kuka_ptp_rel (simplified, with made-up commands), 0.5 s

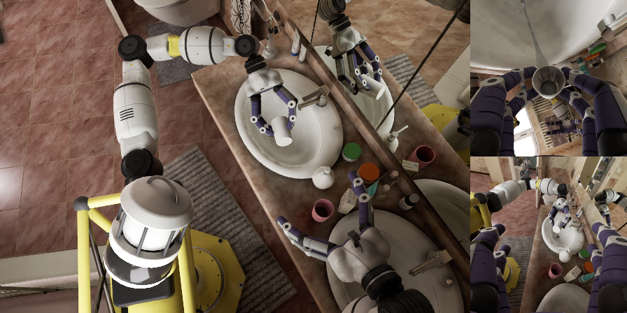R joints 78 -2 -11 92 97 -108 66, 579 54 1197, -25 87 -44, 93 34 14, 202, tips 29 -117 235, 29 116 235, -29 116 235, -29 -116 235. L joints 99 92 -87 112 -36 66 2, 570 457 900, 22 -84 -50, 93 2 37, 52, tips 30 39 234, 29 -39 234, -29 -38 234, -29 39 234. Torso joints 372. Camera 367 -153 2204, 0 37 -93, 98 -18 -7

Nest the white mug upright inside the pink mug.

R: PTP_REL {A1 0.41, A2 -0.06, A3 0.01, A4 -0.32, A5 0.02, A6 -0.02, A7 0.06}
L: PTP_REL {A1 -2.88, A2 5.28, A3 -4.81, A4 2.73, A5 13.58, A6 -10.23, A7 -8.85}
L: GRIP(37.2)
SET_torso({t1 -3.2})
